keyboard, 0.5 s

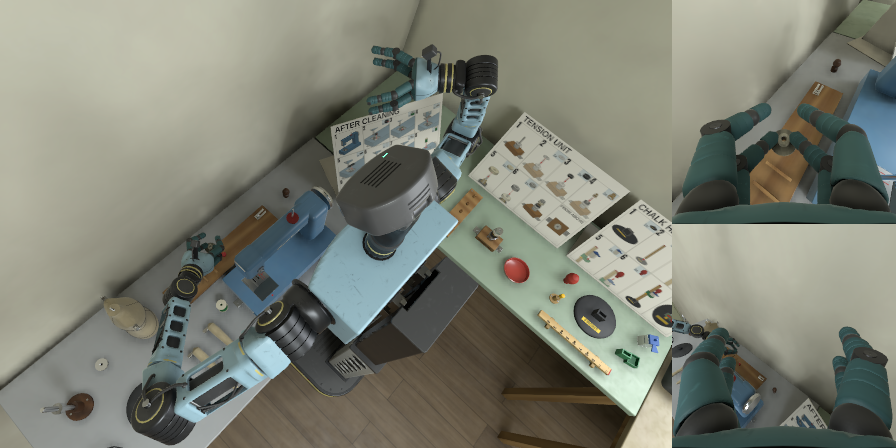R 167 670 628, -95 28 12, 9 -10 99, 112, tips 19 -66 131, 19 66 131, -19 66 131, -19 -66 131. L -244 1140 398, 13 56 82, 99 0 -16, 26, tips 19 21 131, 19 -21 131, -19 -14 133, -19 14 133. Base. Camera 1290, 11 92 38, 99 -12 0

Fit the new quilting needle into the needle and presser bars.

L> d4 f5 s62 q14 x1
